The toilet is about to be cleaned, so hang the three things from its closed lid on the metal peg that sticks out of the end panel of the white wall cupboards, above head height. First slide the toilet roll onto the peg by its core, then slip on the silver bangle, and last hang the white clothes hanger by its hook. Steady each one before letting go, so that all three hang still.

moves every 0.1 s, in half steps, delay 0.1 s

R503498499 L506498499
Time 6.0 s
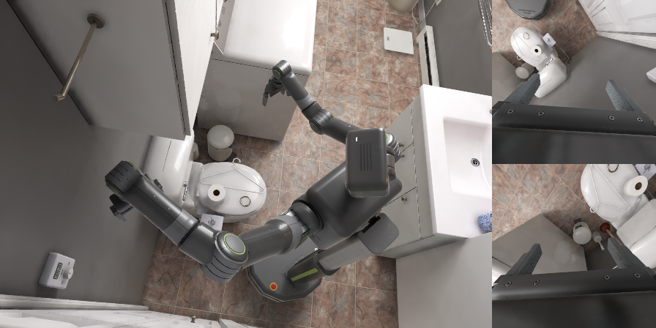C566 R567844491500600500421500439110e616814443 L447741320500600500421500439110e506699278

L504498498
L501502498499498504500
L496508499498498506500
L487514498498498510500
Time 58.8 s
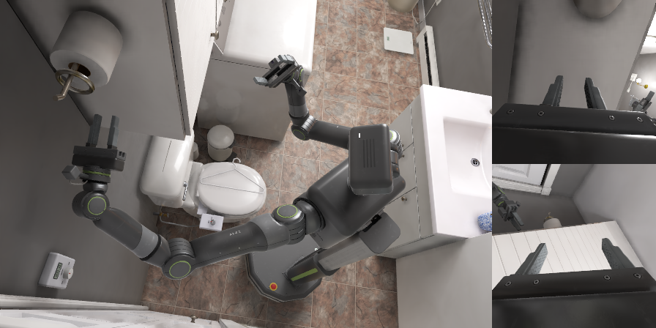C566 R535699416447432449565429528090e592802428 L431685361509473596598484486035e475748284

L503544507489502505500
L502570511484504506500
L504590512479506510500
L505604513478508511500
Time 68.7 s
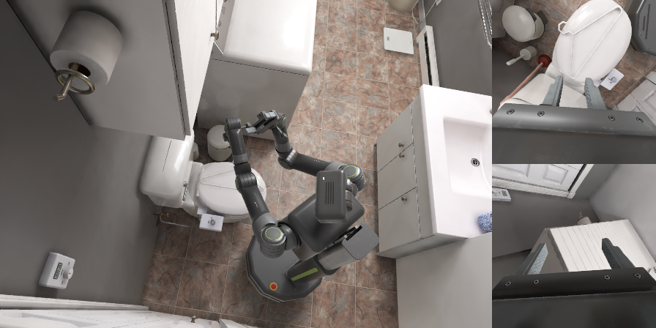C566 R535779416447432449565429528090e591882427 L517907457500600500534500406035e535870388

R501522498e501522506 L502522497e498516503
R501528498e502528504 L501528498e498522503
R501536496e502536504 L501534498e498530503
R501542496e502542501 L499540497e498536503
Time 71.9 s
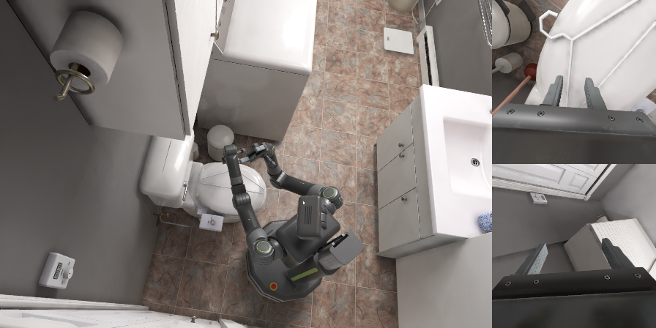C566 R535853416447432449565429528090e592957427 L517982457500600500534500406035e535945388

R501526498e500530510 L501526498e498530503
R501520498e502522508 L501518498e498520503
R502512497 L501508498
hold
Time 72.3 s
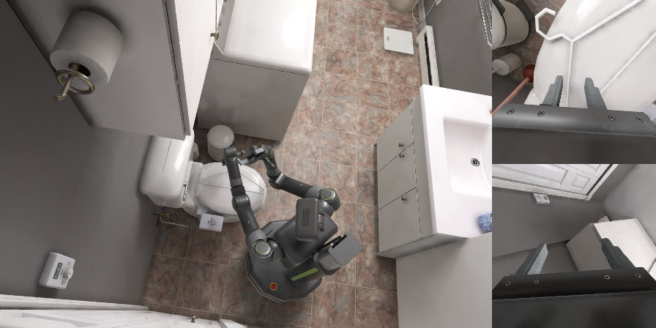C566 R535859416447432449565429528090e592962428 L517987457500600500534500406035e535950389

hold
hold
hold
hold
L504520501
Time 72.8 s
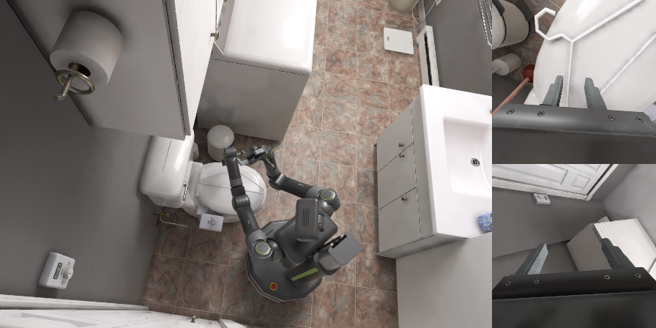C566 R535859416447432449565429528090e592962428 L517987457500600500534500406035e535950389

L507540505
L509558508500502500500
L509566511
L509558508
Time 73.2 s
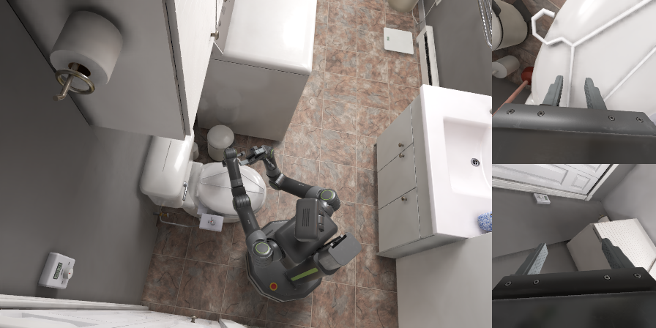C566 R535859416447432449565429528090e592962428 L519995459501600500533499406035e536951389

L505540503
L503530499
L501524498
L501512498
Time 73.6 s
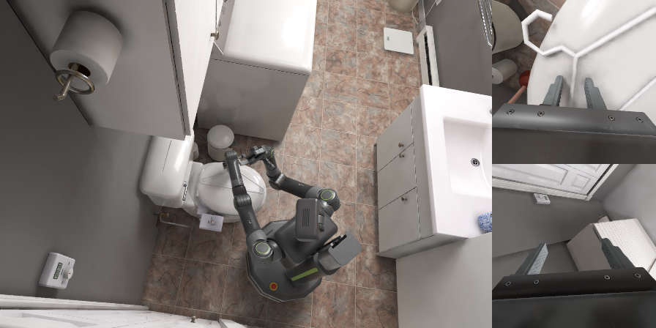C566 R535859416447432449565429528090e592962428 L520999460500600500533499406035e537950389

hold
L502504497
L501504496500500500465
hold
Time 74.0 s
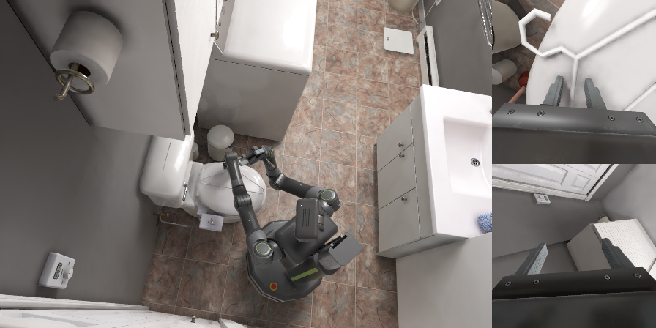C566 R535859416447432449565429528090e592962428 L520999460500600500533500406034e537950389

hold
hold
hold
L502504497
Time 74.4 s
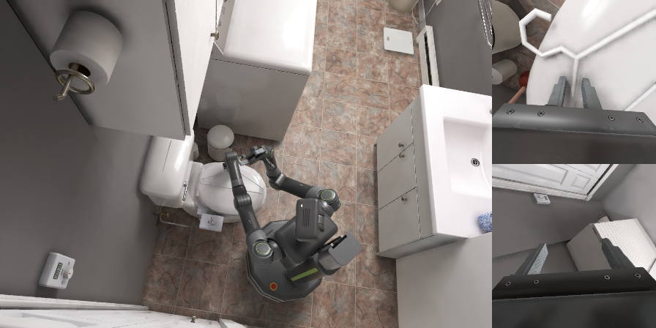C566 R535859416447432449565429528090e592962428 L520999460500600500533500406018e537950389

hold
hold
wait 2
L506482492
L510458485
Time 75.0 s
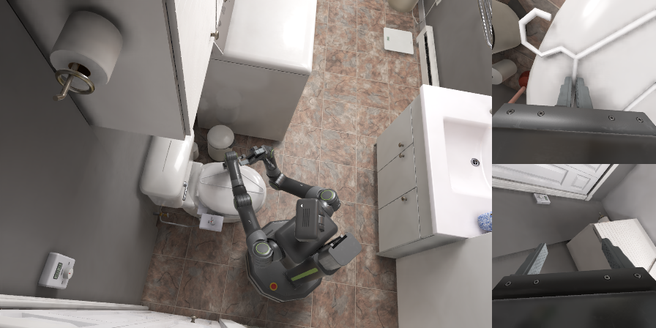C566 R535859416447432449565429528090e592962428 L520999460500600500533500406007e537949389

L515428481502500501500
L516406480502496501500
L506396487507488500500
L491394499513480499500
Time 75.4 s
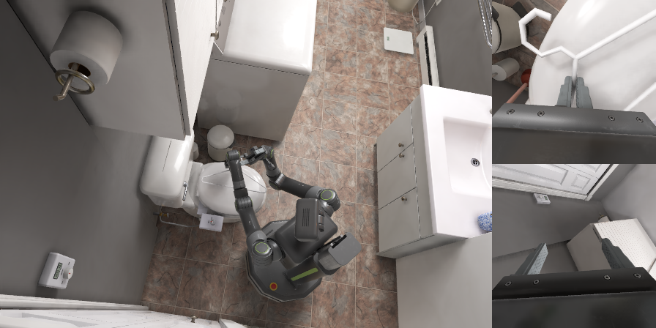C566 R535859416447432449565429528090e592962428 L522993457500600501534501406007e540955387

L479404510516474499500
L470420518517472500500
L474442516514476500500
L483458510511484498500
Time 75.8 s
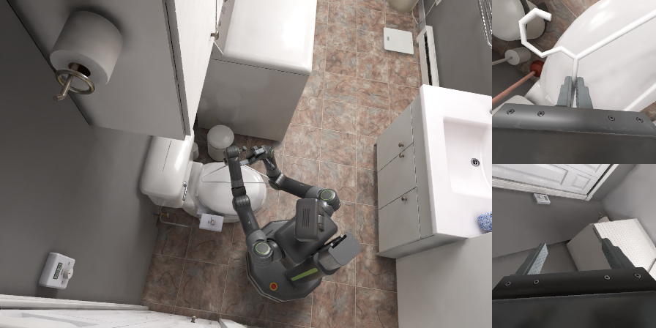C566 R535859416447432449565429528090e592962428 L518973459499599512551511415007e535950388

L492478504507492500500
hold
L501500498500500500500
hold
